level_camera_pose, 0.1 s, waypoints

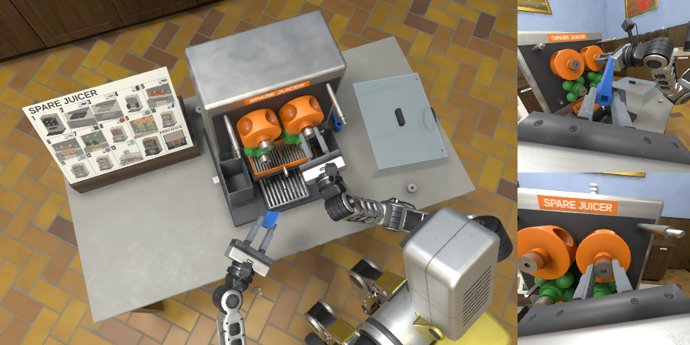R 133 1045 467, -32 1 95, 90 -29 31, 30. L 17 1080 233, 46 0 89, 82 38 -43, 26. Base. Camera 1430, 0 95 33, 100 0 0
R533761367468501595590471531030 L504770308546500589582538457026 B500500500

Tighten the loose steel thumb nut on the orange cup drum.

R533761367467501594593520532020 L504770308547500588582538457001
